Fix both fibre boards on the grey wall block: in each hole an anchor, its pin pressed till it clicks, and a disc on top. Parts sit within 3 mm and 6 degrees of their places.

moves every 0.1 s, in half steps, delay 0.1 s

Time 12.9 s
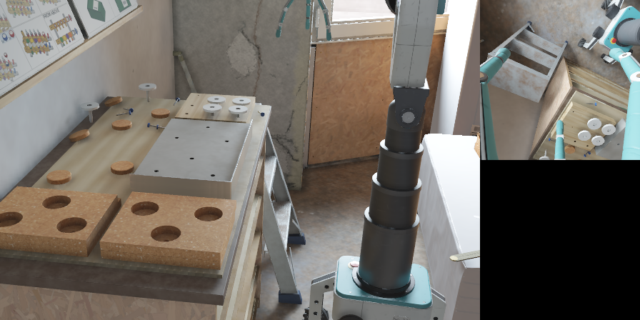C525 R557615745500600500480500402175t500404700i583548700m417548700e639550777

R499496496
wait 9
B500502500
B501509501
B503518501
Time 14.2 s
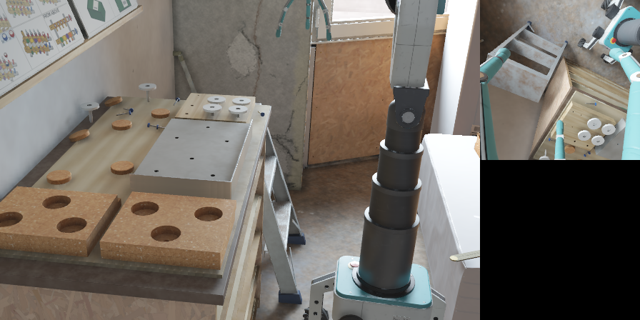C525 R557615745500600500480500402175t500404700i583548700m417548700e639550776

B505527502
R493494484 B506535503
R493494484 B506543503
R491494486 B507550503
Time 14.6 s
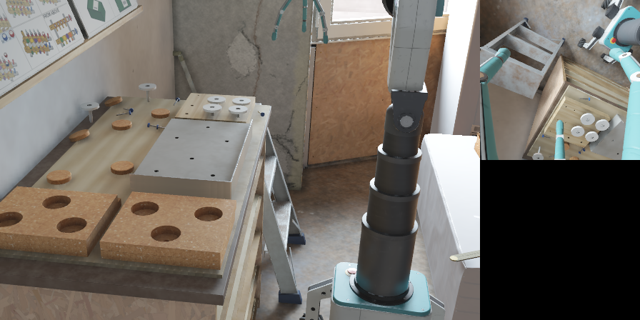C525 R553616736500600499480499402175t500404700i583548700m417548700e634551767

R490494488e507486497 B509556504
R488496489500500500500e509480496 B510560505
B510564505
B510568505
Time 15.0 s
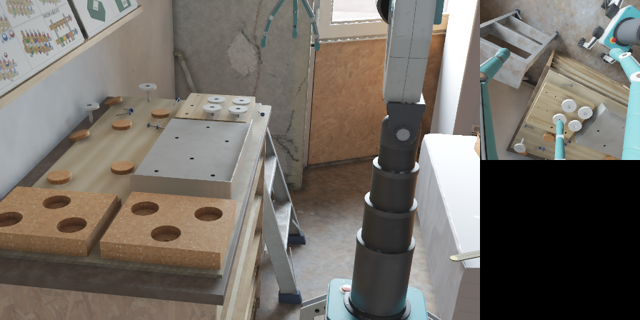C525 R542615708500600500481500402175t500404700i583548700m417548700e624550745

B511570505
B511571505
B511571506
B511570506
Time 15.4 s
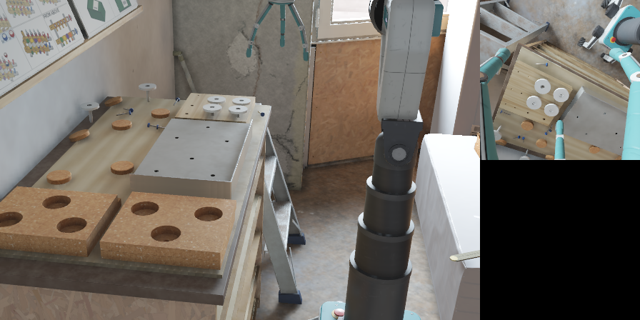C525 R531615682500600500483500402175t500404700i583548700m417548700e612549717

R498496498 B511567505
R500498500e506502499 B510563504
R502498500e508504500 B509559504
R504498501e506504499 B508553504
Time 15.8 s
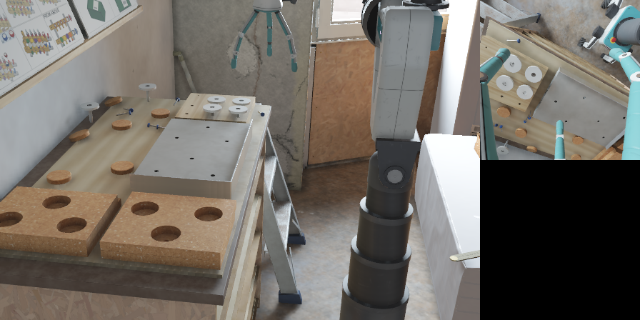C525 R520615654500600500484500401175t500404700i583548700m417548700e601549690

R504498501e504502499 B507547504
B506540503
B505532502
B504523502
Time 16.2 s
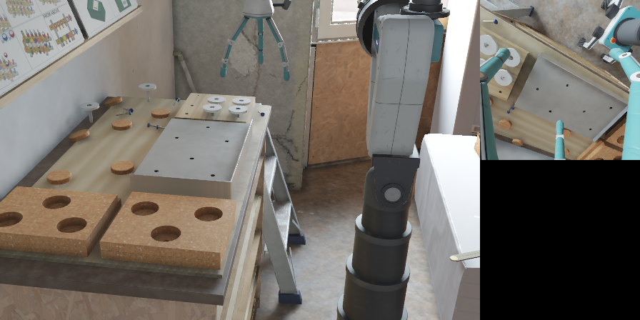C525 R513615632500600500485500401175t500404700i583548700m417548700e594550670

B502514502
R503500503500500500500
hold
hold
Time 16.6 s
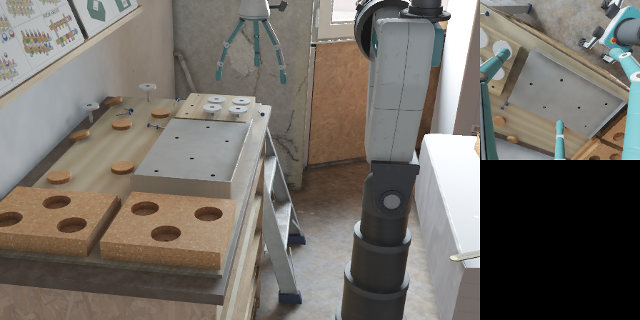C525 R511615626500600500486500401175t500404700i583548700m417548700e592550664

hold
R500496492
hold
hold
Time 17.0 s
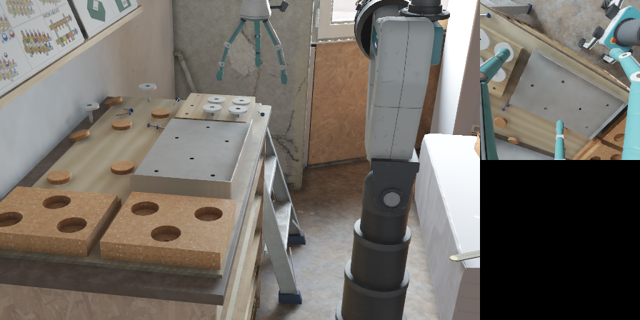C525 R511616628500600500486500401175t500404700i583548700m417548700e592550664

hold
hold
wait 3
R497500495
R495504495498498502500e502510500
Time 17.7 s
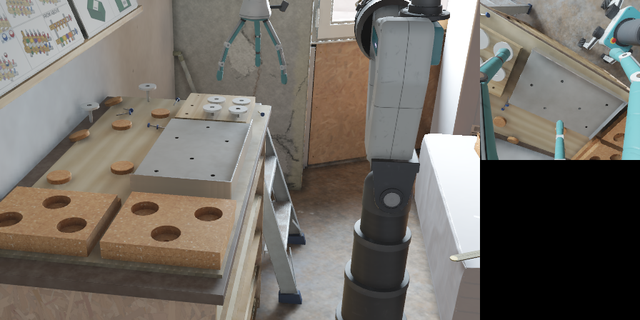C525 R511615627500600500486500401175t500404700i583548700m417548700e591551664

R491508494494498501500e503524505
R488512491491496502500e499530504
R484516490491494502500e495534505
R479520485491492502500e492538507
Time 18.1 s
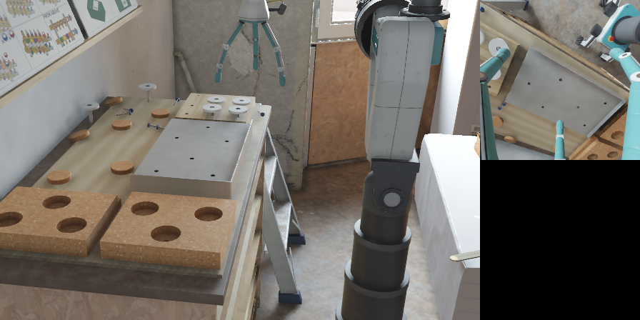C525 R510617627499600497487497401175t500404700i583548700m417548700e591555665

R473520482489490504500e484542507
R471522475489486504500
R466524470489484504500
R461524465489482502500e456546503
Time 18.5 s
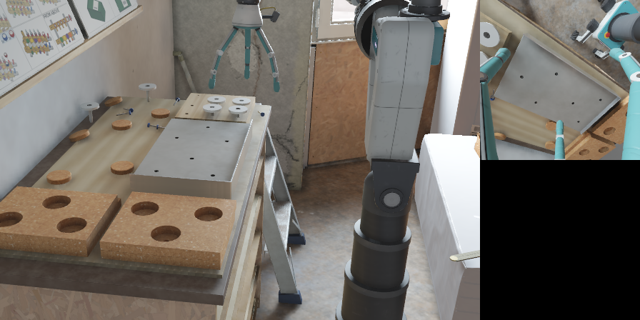C525 R505621624498599490493490401175t500404700i583548700m417548700e587564666

R454524459491478502500e449544501
R449518454493476503500e443534500
R450516448495472503500e437524496
R448510448497472503500e432518493
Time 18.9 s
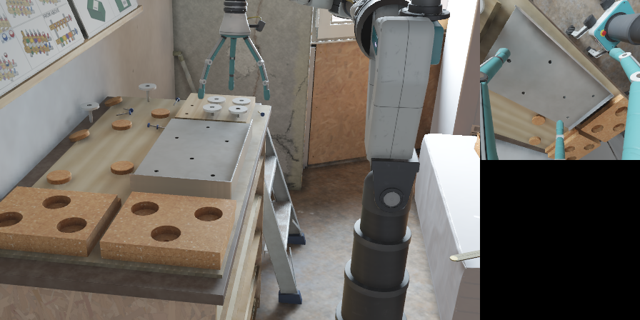C525 R496626616498599483508484402175t500404700i583548700m417548700e577573666

R449508446501470504500e425512488
R448504448503470503500e425502488
R450498448507470504500e425492486
R451494454509470504500e430488484
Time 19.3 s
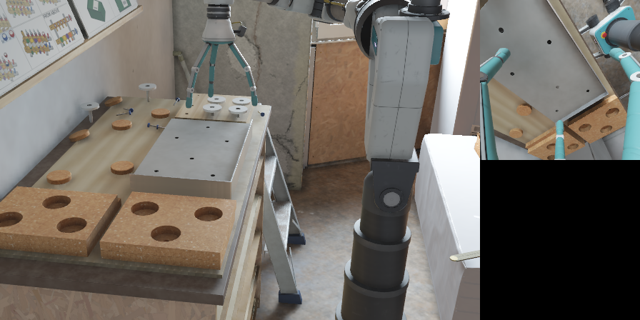C525 R487628607500599484526484405175t500404700i583548700m417548700e562576664

R456490459511472505500e433480481
R461490465512474503500e437474480
R466488470514478503500e447468482
R471486475514480503500e454470484
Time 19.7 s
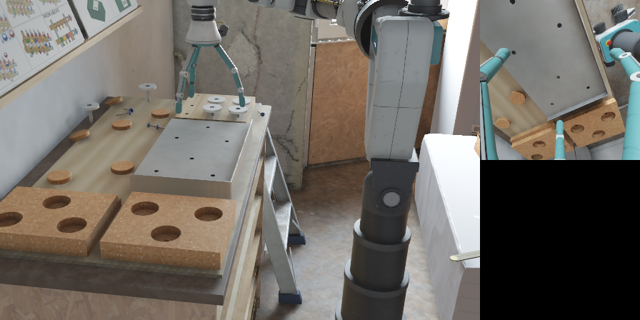C525 R478627601501600490542491410175t500404700i583548700m417548700e549572661

R475486482512484503500e464472486
R481488485510486502500e472474488
R486490491508490502500e480476489
R492490492506494501500
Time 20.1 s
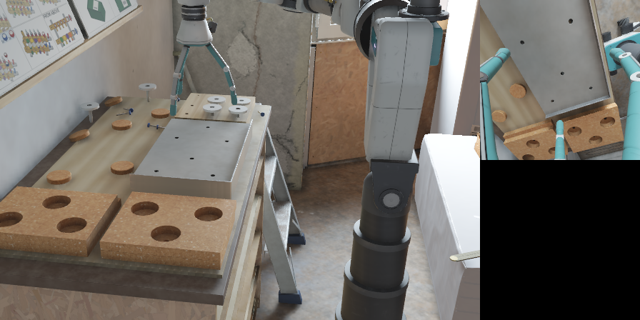C525 R474625599500600497551498414175t500404700i583548700m417548700e540567658

R497494495504496501500
hold
hold
hold
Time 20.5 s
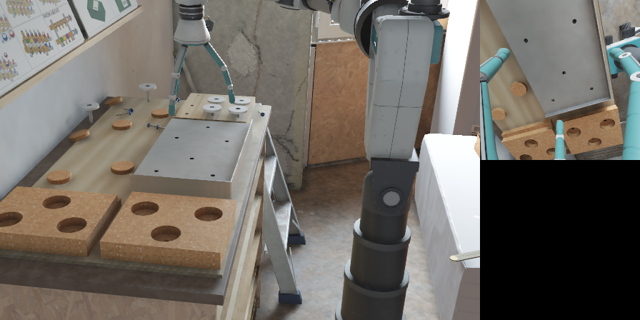C525 R473624599500600500553500415175t500404700i583548700m417548700e538565657

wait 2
R503496497
R503494495
hold
R503496495
hold
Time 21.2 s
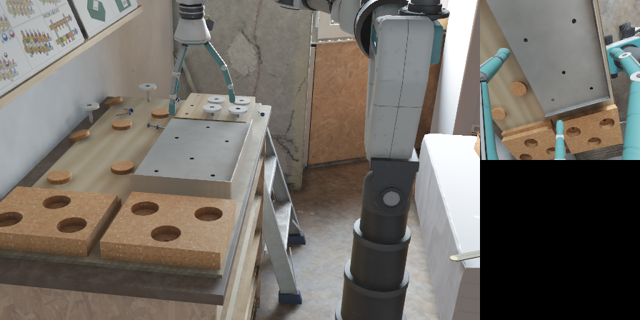C525 R473624598500600500553500415175t500404700i583548700m417548700e538565656

hold
R486500526502490500500t500504500i496498500m504498500
R468502554502476502500t500510500i492495500m509495500
R448506589501462504500t500512500i490494500m510494500
R437510609501452506500t500511500i490495500m509494500
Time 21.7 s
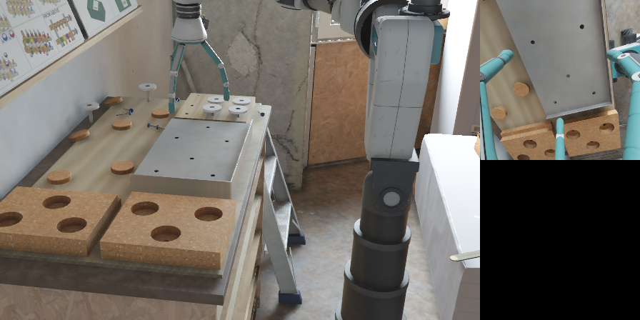C525 R469624604499600500560500420164t500412700i577544700m424544700e539565657

R431520620503448507500t500511500i490495500m509494500
R431532620503446507500t500511500i491495500m510495500
R432550614505448507500t500511500i491494500m510495500
R435564611505450507500t500511500i491494500m510495500
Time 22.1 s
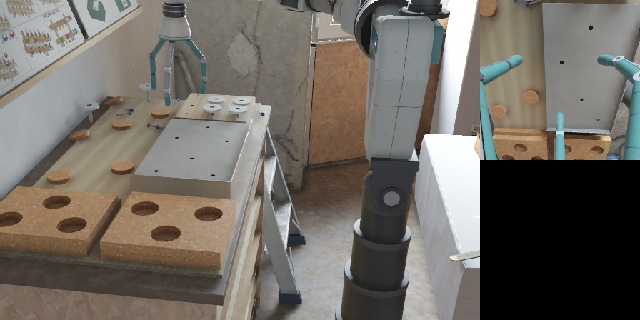C525 R457629625496600500582503443135t500427700i564537700m436537700e542567658

R440578604507452508500t500511500i490494500m510494500
R444588598505456507500t500511500i490495500m510494500
R447594593505458507500t500511500i490495500m510494500
R450594589505460507500t500511500i490494500m510494500
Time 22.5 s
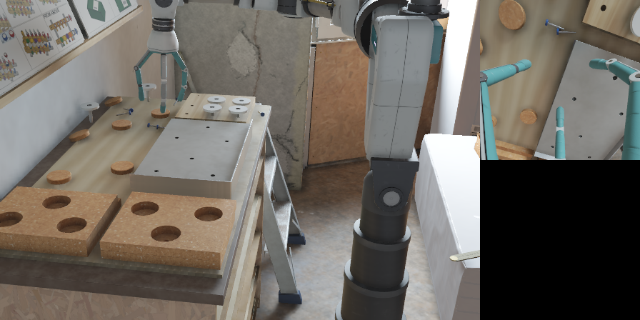C525 R447641642494600500594506465109t500439700i553531700m447531700e540571657

R457582574507464506500t500511500i490494500m510494500
R467564558505472505500t500512500i490494500m510494500
R481536531t500512500i490494500m510494500
R493514513t500512500i490494500m511494500
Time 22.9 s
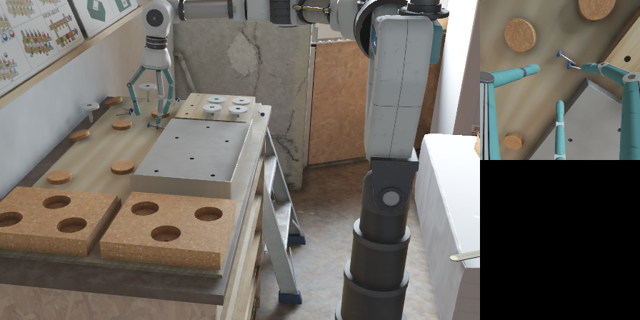C525 R438658658491600500599509488076t500456700i539523700m462522700e535576654

R500500500502498502500t500512500i489494500m511494500
Rt500513500i489494500m511494500
R501496496t500513500i489494500m511494500
Rt500506500i489494500m510494500
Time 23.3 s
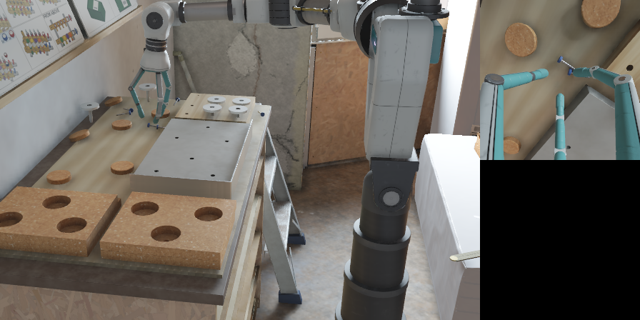C525 R438659659490599501599510490045t500473700i526515700m475515700e534577654

Rt500505500i495497500m505497500
Ri499499499
R501496496t500509498i493496497m507496497
Rt500501500i498499500m501499500
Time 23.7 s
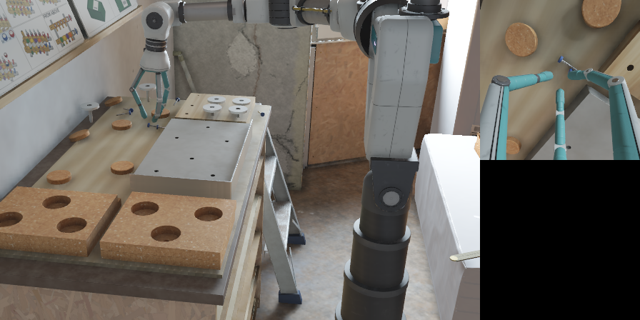C525 R437659658490599501599510490029t500480700i519511699m482510700e534577654

Rt500499500
hold
hold
R495504513502508500500
R488512526502514500500
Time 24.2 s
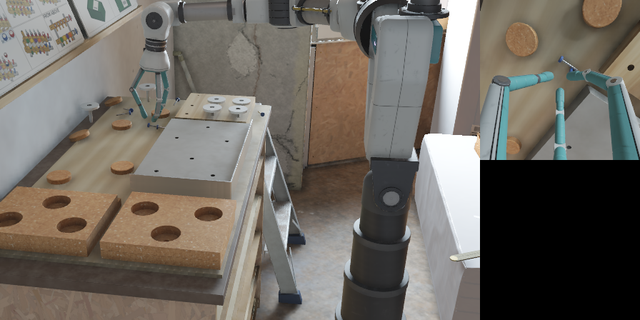C525 R437659658490599501599510490026t500481699i517510700m484509700e534577654

R485524531500514500500
R488532526500510500500
R492534519
R495534513
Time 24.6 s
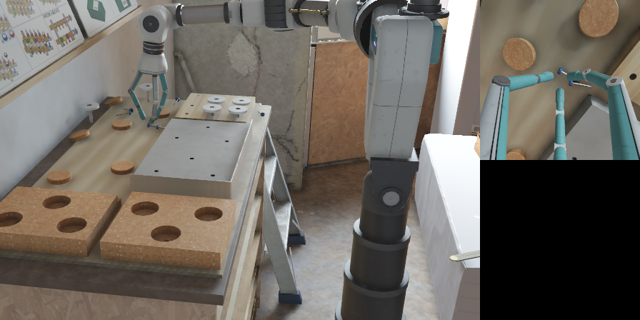C525 R435663663490600501598510483026t500481699i517510700m484509700e531579652

R498522508
hold
hold
Rt500503500i498498500m503498500
